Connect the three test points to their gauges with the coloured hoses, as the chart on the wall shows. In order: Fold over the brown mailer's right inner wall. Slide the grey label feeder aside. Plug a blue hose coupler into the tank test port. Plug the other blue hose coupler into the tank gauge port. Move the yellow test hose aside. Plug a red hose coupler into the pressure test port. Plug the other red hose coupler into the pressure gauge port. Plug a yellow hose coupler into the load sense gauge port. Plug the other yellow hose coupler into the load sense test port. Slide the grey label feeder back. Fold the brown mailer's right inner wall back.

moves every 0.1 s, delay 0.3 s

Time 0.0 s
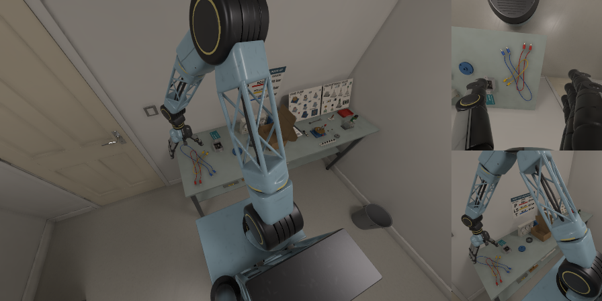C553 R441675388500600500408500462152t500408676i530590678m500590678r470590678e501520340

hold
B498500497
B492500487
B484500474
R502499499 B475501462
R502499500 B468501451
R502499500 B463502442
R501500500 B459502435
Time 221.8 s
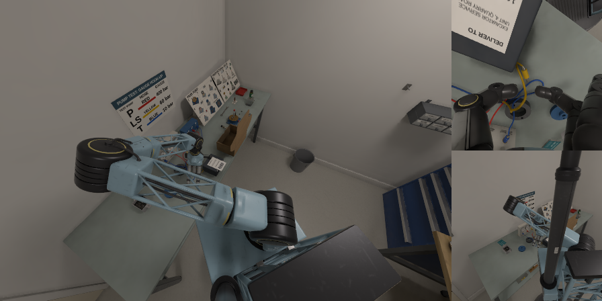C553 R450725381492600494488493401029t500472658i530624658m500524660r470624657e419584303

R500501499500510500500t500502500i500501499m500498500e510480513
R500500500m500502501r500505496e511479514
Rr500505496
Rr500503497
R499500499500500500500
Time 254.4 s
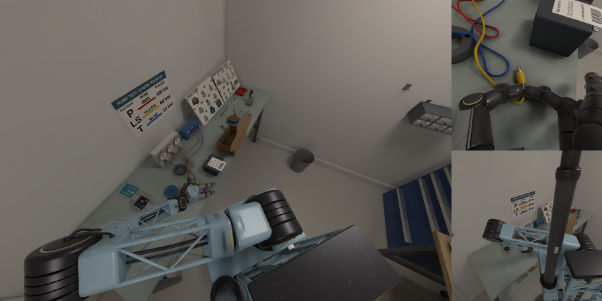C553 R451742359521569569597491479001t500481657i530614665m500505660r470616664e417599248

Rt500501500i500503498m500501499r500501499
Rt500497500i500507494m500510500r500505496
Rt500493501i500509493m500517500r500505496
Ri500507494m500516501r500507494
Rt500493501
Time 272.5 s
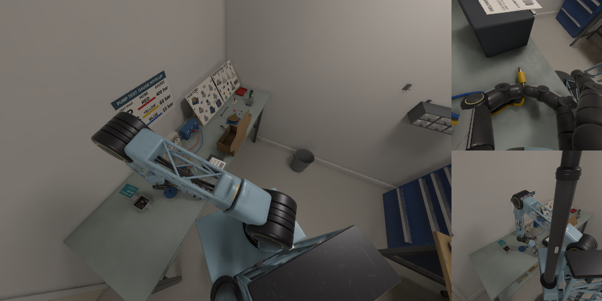C553 R455740360568569525549482415000t500482659i530594676m500502660r470598675e427580323

hold
hold
R500500500500500500500
hold
hold
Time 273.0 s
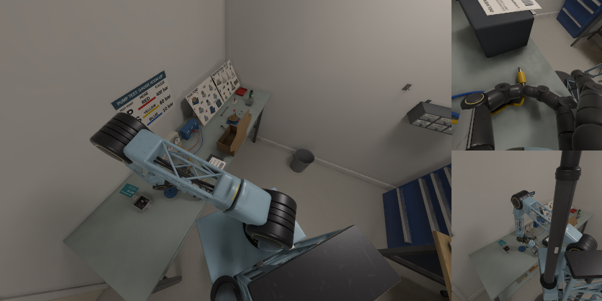C553 R455740360568569526550483415000t500482659i530594676m500502660r470598675e427580322

hold
R500500500500500500500
hold
hold
hold
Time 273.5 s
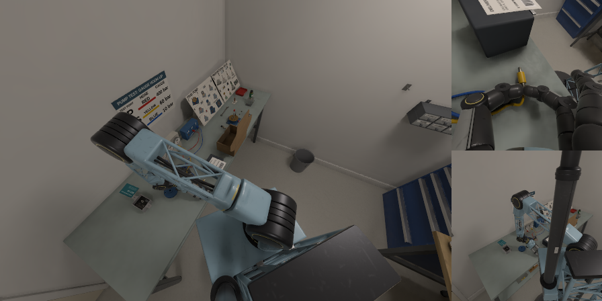C553 R455740360568569525550482415000t500482659i530594676m500502660r470597675e427580323

hold
Rt500512493i500503499m500485489r500501500
Rt500504496i500514494m500498495r500506497
Rt500494499i500518490m500516499r500515491
Rt500490499i500521487m500522500r500517489
Rt500489501i500516489m500522502r500516489
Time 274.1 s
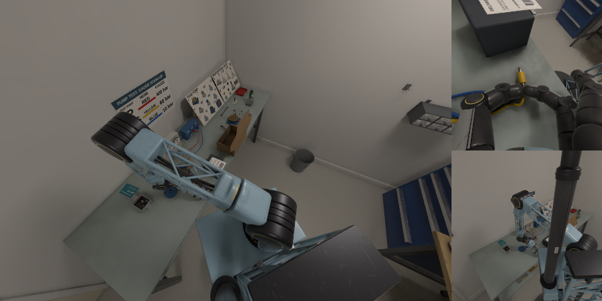C553 R455740360568569525550482415000t500482659i530595676m500502660r470597675e427580323

Ri500513490m500512502r500512491
Rt500497500r500508494
Rr500505496
Rr500504497
Rr500503498
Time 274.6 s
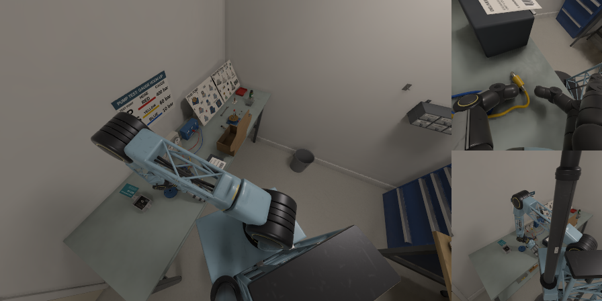C553 R455740360568569525549482415029t500473658i530621660m500525660r470617662e427580323

hold
Rr500501499
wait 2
R501498501
R502495501
R500484501500498500500
R496474499500495500500t500498500m500501500
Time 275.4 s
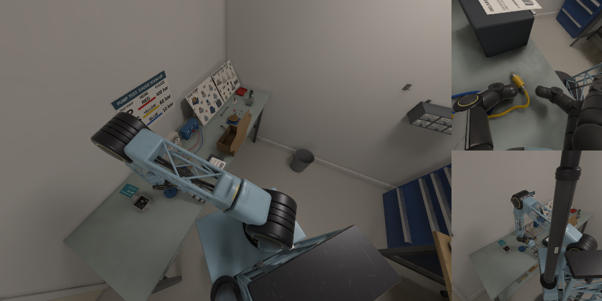C553 R455740360568569525549482415031t500472658i530625657m500526660r470625657e427580323

R491467497500492501500m500503500
R489466496500491501500t500498500
R490475497500491500500
R493487497500493500500t500499500
R496497498500496499500e498498490
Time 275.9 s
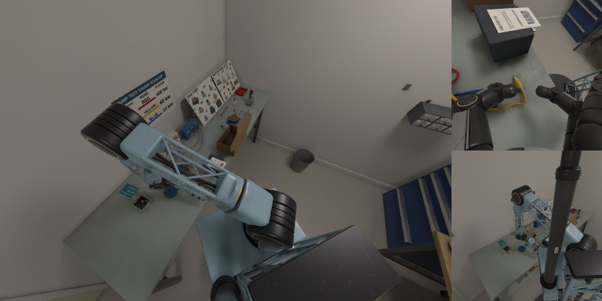C553 R453728360565570531557483420033t500471658i530625657m500528660r470625657e430570319

R499503499e496504494
R500504500
hold
hold
hold
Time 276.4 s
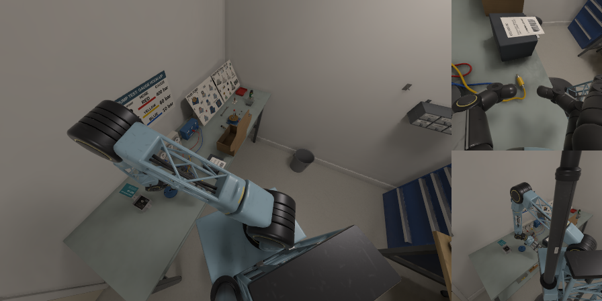C553 R450723359562570536563482425036t500470658i530625657m500529661r470625657e431564314

R502504501501496501500t500504500m500496499
R504509501501492501500t500501500m500498499
R507515502502487501500t500505498i500498502m500492497r500497503
R509521504503482502500t500502500i500500499m500498500r500500501
R510524503503480503500t500501500i500499500m500498500
R509524502503482503500t500505498i500498502m500492497r500495504
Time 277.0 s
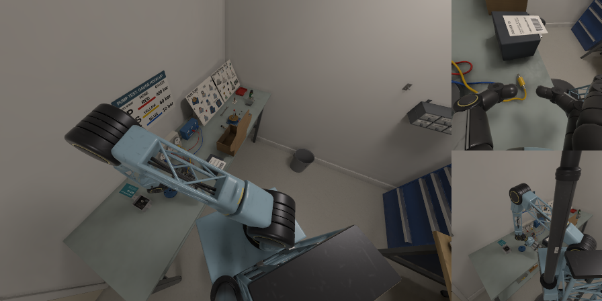C553 R451726359560570540568483428032t500472658i530625657m500527660r470625657e429565311

R507521501502487502500t500501501i500503497m500499501r500500499e481530456
R504517501501493501500t500502499i500504496m500496499r500502498e487526470
R501513500t500499501i500505496m500504502r500503497e492518484
R500510500i500503497r500503497e495513493
R500507500500499500500r500503497e497508498
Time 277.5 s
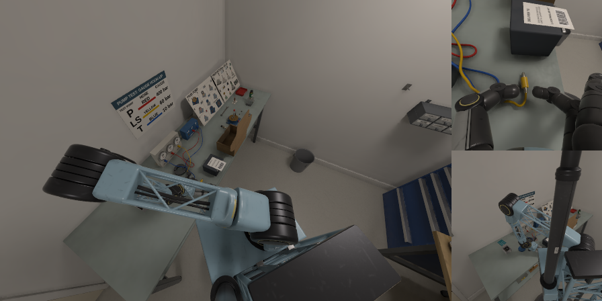C553 R455738361543569558586488451020t500475657i530620661m500519658r470618663e419578291

R500504500i500505496r500507494
Ri500503497r500508493
Rt500502501i500505495m500499501
Rt500505501i500504496m500496501
Rm500495500
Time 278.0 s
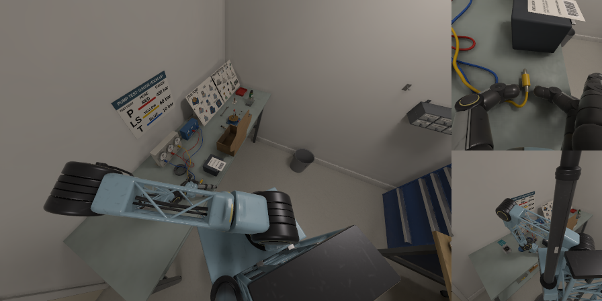C553 R455742361541569560588489453024t500475657i530620662m500523660r470618663e417584287

Rm500495500
Rt500503501m500495500
Rm500495500
Rt500503500m500495500
Rt500504500m500495500
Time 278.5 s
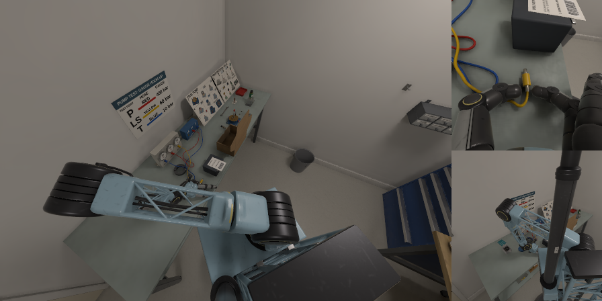C553 R455742361540569560588489453016t500479657i530620661m500519660r470622660e417584286

Rt500504500m500495500
Rt500504500m500495500
Rt500501499i500504496m500496498r500502498
Rt500503499i500502498m500494497r500500499
Ri500501499r500499500
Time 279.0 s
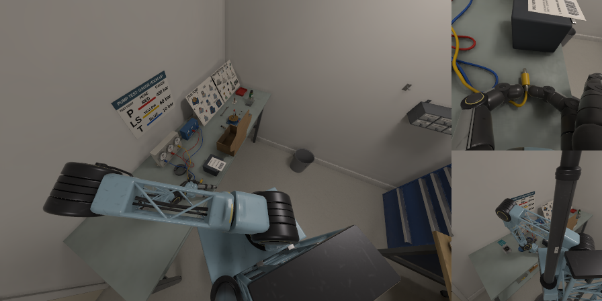C553 R455742361540569560588489453006t500483658i530620661m500512661r470622660e417584286

Rt500503499
Ri500502498r500502498
Ri500502498
Rr500503497
hold
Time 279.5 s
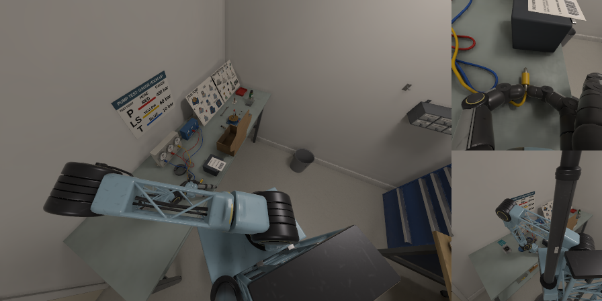C553 R455742361540569560588489453002t500484657i530617663m500509660r470617664e417584286

R501499500
R501496500
R500489501
R500482501t500503499m500495497r500505496
R500473505500498500500i500503497r500504497
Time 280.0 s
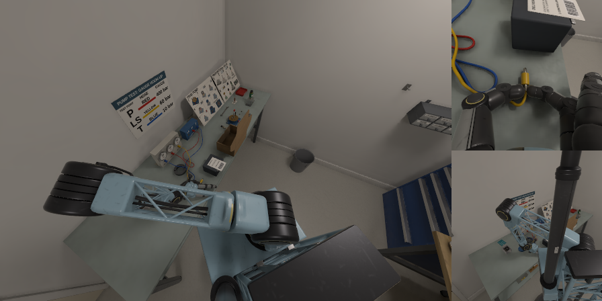C553 R455742361541569559588489453002t500484657i530615665m500509660r470615665e417584287

R501466511500495500500i500502498r500503498
R499462519500491500500r500501499
R499461526501488500500e511475482
R499466528501487500500e508484478
R499473525501488500500r500498501e504493478
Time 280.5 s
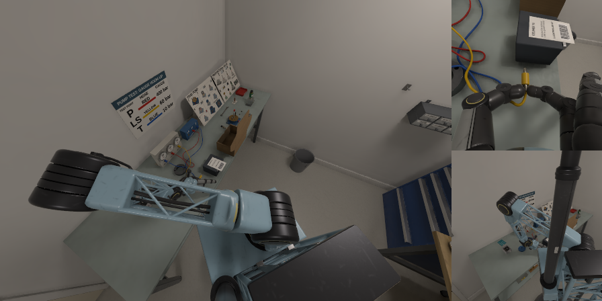C553 R455729365537570561590489458001t500484657i530612667m500509660r470617664e421573286

R499476523501489499500e503495483
R499478523501489499500i500506495r500498501e507486505
R499482524500489500500i500507495e515476533
R500486526500489500500i500507494e518474545
R498487526500488501500r500501499e520476544
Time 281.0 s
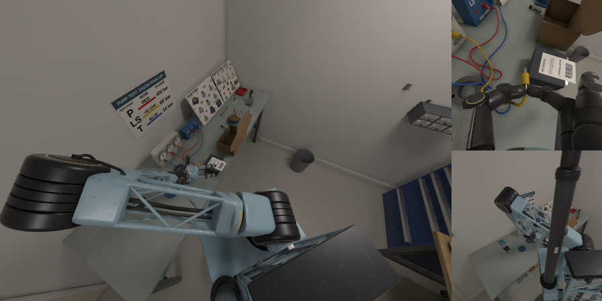C553 R454713378523569568597488479001t500484657i530611668m500509660r470614665e426564278

R497489528501486501500i500505496e521480547
R499492533501484500500
R499495537500483500500
R499497537500483501500
R499498537500483501500
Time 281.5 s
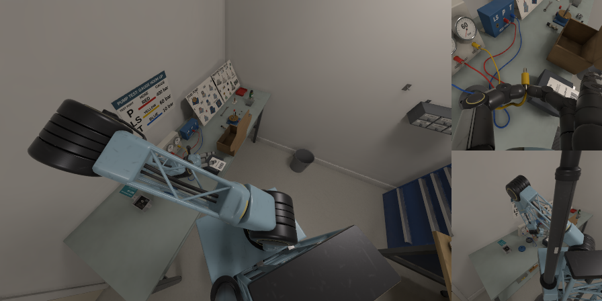C553 R452706393507569572599488501001t500484657i530615666m500509660r470614665e434552298

R499499538500482500500
R498500539500481500500e530498551
R498500540500481501500e532500550
R499500540500481501500
R499503542500481501500
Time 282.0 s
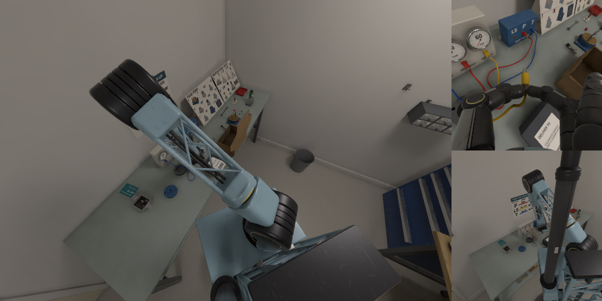C553 R451705412486569571594487532001t500484658i530617663m500509660r470614665e448548326

R499506543500481500500
R498510544500480500500e538513550
R498516545500479501500e538521552
R499523546500479500500e537529552
R498527545501480499500e530535546
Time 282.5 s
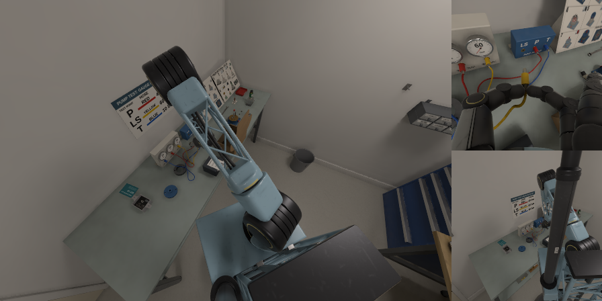C553 R449707434463569562578486562001t500484658i530618663m500509660r470614665e464550351

R496529540504482498500
R491528530509486496500
R488526520514492493500
R485523509518497492500
R483520501520501491500
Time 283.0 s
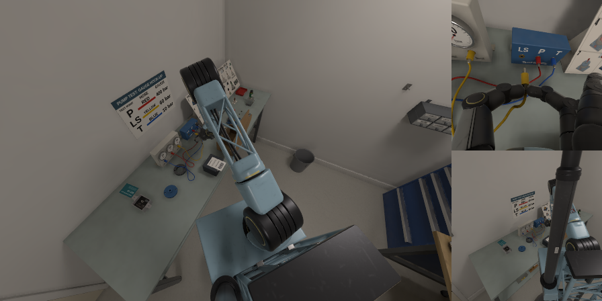C553 R446720456445568548551481584002t500484658i530618663m500509660r470614665e479565374

R485516500518502492500e443535472
R487512500515503493500e454530474
R492508501510502495500e470522482
R495505501505502498500
hold
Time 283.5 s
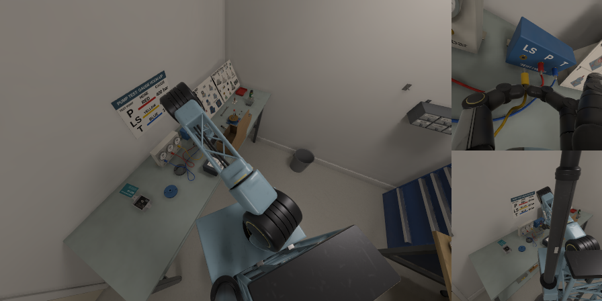C553 R439730460452559564542451577002t500484658i530618663m500509660r470614665e459583369

R499501500501501500500i500501499
Rr500498502
Ri500499500r500497503
R500500500r500496503
hold
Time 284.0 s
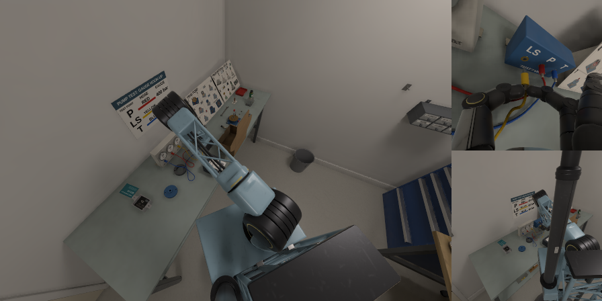C553 R437732460455556569542445572002t500484658i530617664m500509660r470614665e451589364

hold
R498500501501501501500
R496501502502501502500
R492501504502501502500
R490501505503502503500
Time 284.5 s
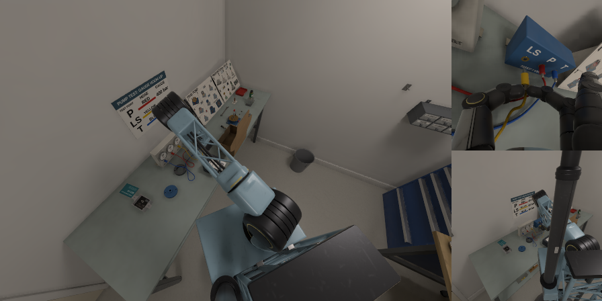C553 R437732460455556570542445572002t500484658i530611668m500509660r470610668e451590364

R491501504
R492501503501501501500i500505496r500499500
R494500504
R495500503
R496500502
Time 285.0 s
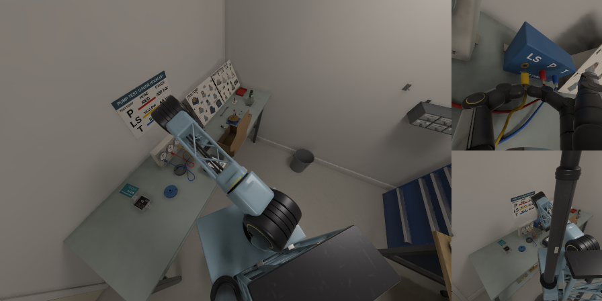C553 R433733463454552573546444569002t500484658i530611668m500509660r470610668e449593364

hold
R499499501
Ri500506496r500501500
Ri500506495r500502499
Ri500506495r500503499
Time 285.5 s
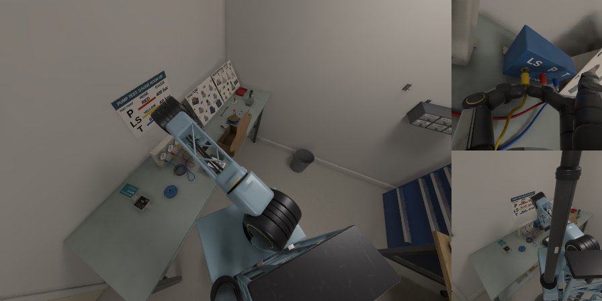C553 R430733464455551573546444569001t500484657i530611668m500509660r470609668e448594363

Ri500506495r500503498
R499500501502497503500r500503498
R498500502505494507500i500507494r500503498
R499501502506493509500i500507495r500503498
R498501501506493509500r500502498e508520513
R496500502504495507500
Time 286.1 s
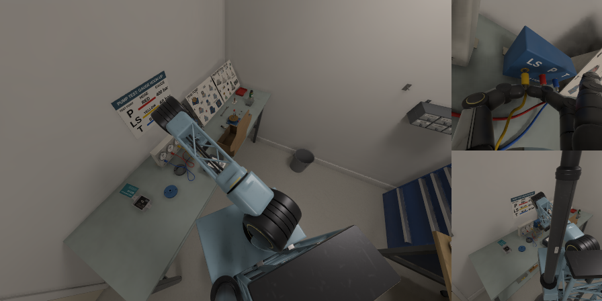C553 R430732464453550573546444569001t500484657i530613667m500509660r470613666e449594365

R494500502
R492499503
R492500503t500504498m500493497r500500501
R492500503
R491500504i500501499m500491496r500497502
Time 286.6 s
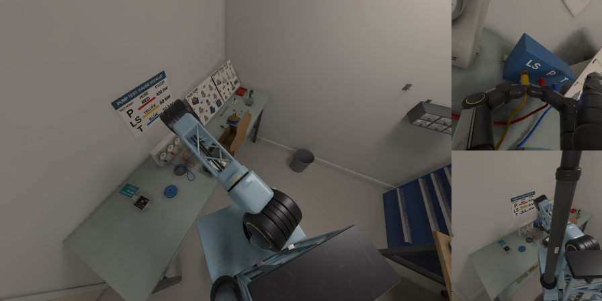C553 R429732464441538571547444569001t500485657i530617663m500509659r470616664e452601369

R489499504t500505499r500501499
R489499505t500505499i500501499m500490496r500501499
R489499505m500489495r500498501
Rt500506498i500502498m500488495
R493500503i500502498m500487494r500496503
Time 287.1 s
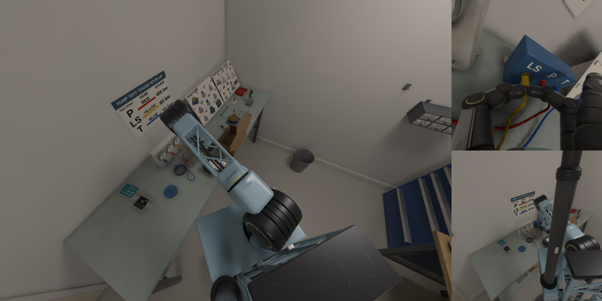C553 R427732465441538571547444569002t500485656i530616664m500510659r470615665e452601370

Rt500507498i500502498r500497502
Ri500503498m500486493r500497502
R496500502
R499500500t500508497i500503497m500484492r500498501
R501500499i500501499r500497502
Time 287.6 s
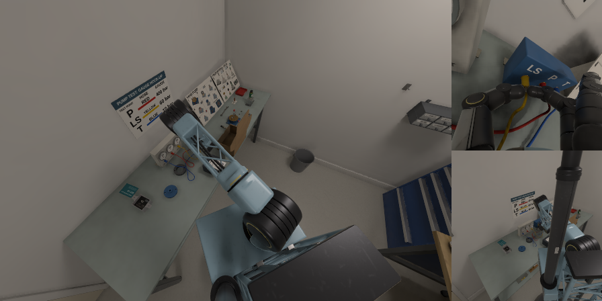C553 R427732465441538571547444569001t500485656i530612667m500510659r470612667e452601370

R502500498t500509495m500483490
R502501498
Rt500510494i500503498m500481488r500498501e497502498
hold
Rt500511493i500502498m500480487r500497501
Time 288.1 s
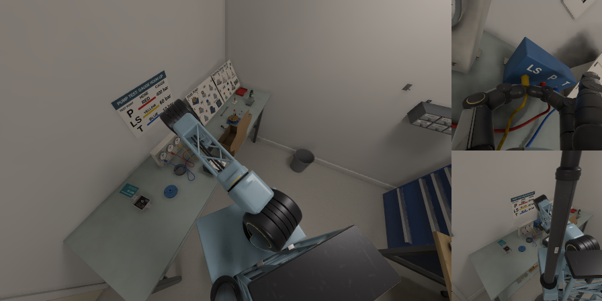C553 R427732465441538571547444569001t500485657i530612668m500510660r470608669e452601370

hold
R502500499t500513493i500499500m500479486r500498501
Ri500495503m500478485r500498501
R504500498t500514492i500493505m500477485r500498502
Ri500492505m500476483r500498502
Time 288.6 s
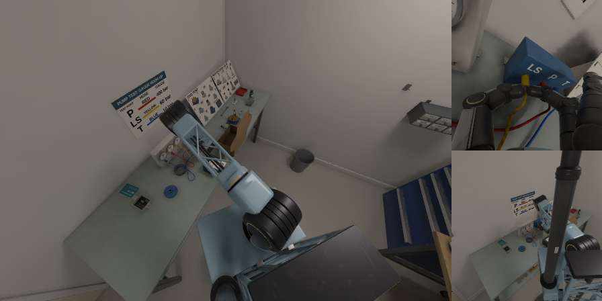C553 R427732465441538571547444569001t500485657i530613667m500509661r470604671e452602369

Rt500516490m500475482r500498502
hold
Rt500517489i500497502m500474480r500498501
Ri500496502m500473480
R502501499t500518488m500472479
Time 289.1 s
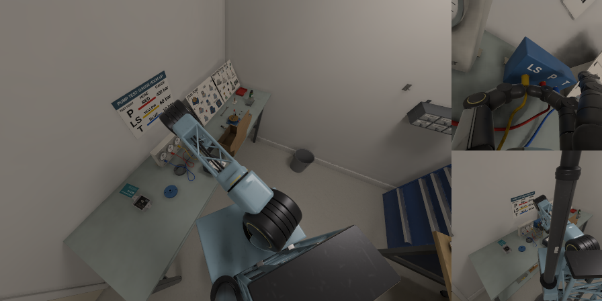C553 R428732464441538571547444569000t500486659i530604672m500509662r470602673e452601369

R502501500i500498501r500498500
Rt500514491i500505497m500477483r500503498
Rt500503496i500515490m500493492r500515491
Rt500495499i500520486m500507498r500520487
Rt500493499m500510498r500519487
R501500499t500492500i500510492m500511500r500513490
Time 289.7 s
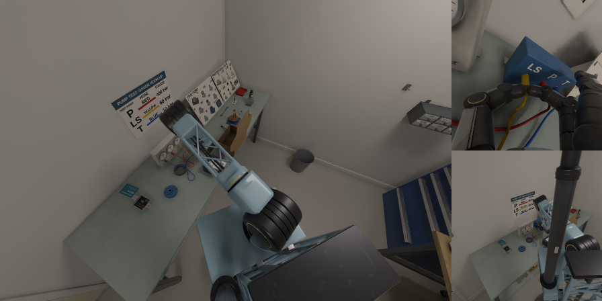C553 R428732464441538571547444569000t500486659i530601674m500509662r470600674e452602369

Rt500495500i500506495m500506500
Rt500498500m500502500
hold
R501498499i500502499
R503496496
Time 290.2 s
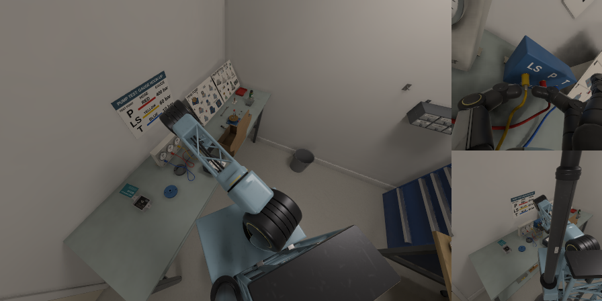C553 R428732464441538571547444569017t500479658i530622659m500519660r470624658e452602369

R507491492
R511487487
R516479484
R521472482e503472493
R524464482e504467491
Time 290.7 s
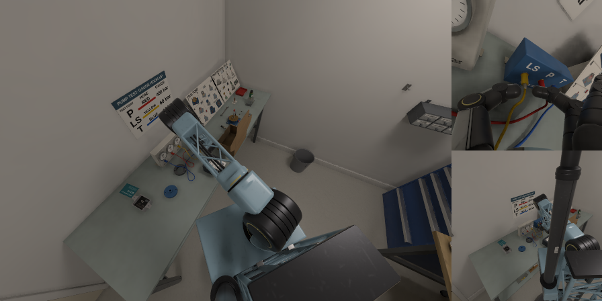C553 R430730462441538571547444569018t500478657i530625656m500520660r470625657e452599369

R525458483
R523456486
R521459490e512462491
R514468493
R508479495500499500500
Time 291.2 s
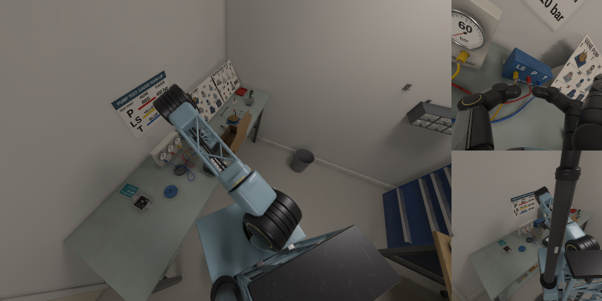C553 R442712453441538571547444568018t500478658i530625657m500520660r470625657e454583365

R505489499
hold
hold
hold
hold
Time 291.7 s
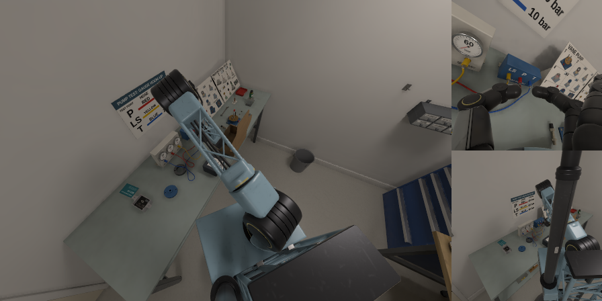C553 R447700450441538571546444569018t500478658i530625657m500520660r470625657e459569361

Rt500495506i500496503m500505506r500497503
Rt500476518i500487510m500524517r500488509
Rt500454521i500479515m500550520r500481514
Rt500442513i500472516m500559511r500475515
Rt500451502i500477512m500541502r500477512
Rt500469496
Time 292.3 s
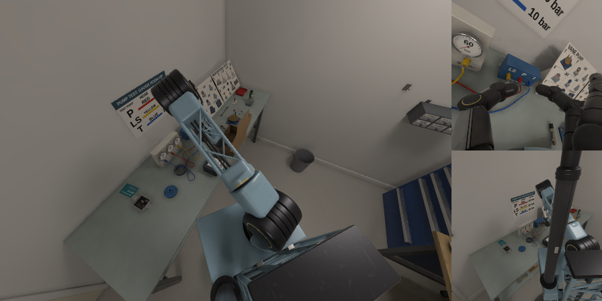C553 R447700450441538571546444569045t500466670i530617663m500534672r470617663e459569361

Rm500510498
Rm500507499
R500500499t500499499i500498500m500501499r500497501
R502500496499502499500t500503500i500495501m500496500r500494501
R505501491497504497500t500505500i500494500r500494501
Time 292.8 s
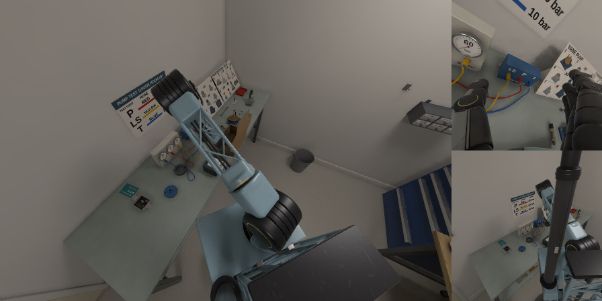C553 R447700450441538571546444569152t500409676i530591678m500588679r470592677e459569361

R509501481493507493500t500505500i500495500m500496500r500495500
R514502473489510490500t500504500i500496500m500496500r500496500e493471470
R518503464485511487500t500503500i500496500m500496500r500496500e494464463
R520504459482512485500t500503500
R522504458479512484500t500502501
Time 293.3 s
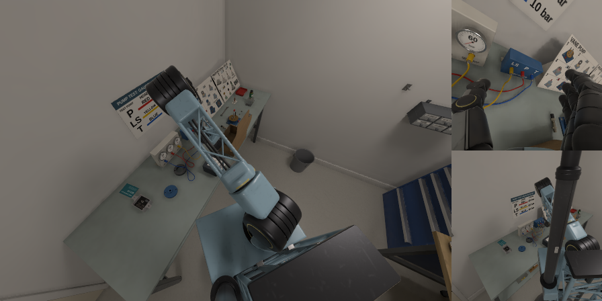C553 R450701444449547572548446569146t500414676i530584678m500584679r470584678e458565357

R523504458477510485500t500498499m500501499r500501499
R523505458476508486500t500500499
R522506459475506487500t500507502i500496501m500497501r500497501e540466499
R518504467479503490500t500501500i500501500m500499500r500499500e543473509
R514502477484501493500i500501500e543481516
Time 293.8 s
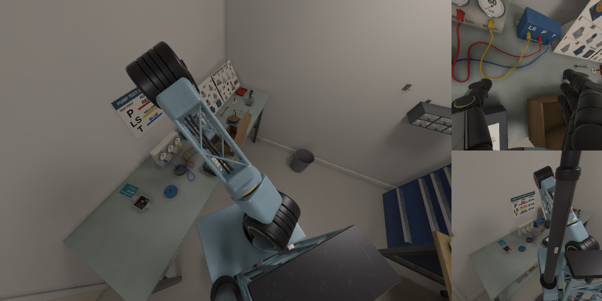C553 R462704423477579557549459576141t500416676i530580678m500581678r470581678e461545341

R511502482486501495500i500502499e544486520
R510502484487500496500t500499499
R510502484488500496500
R511503484488500497500
R510505483487499497500e544500525
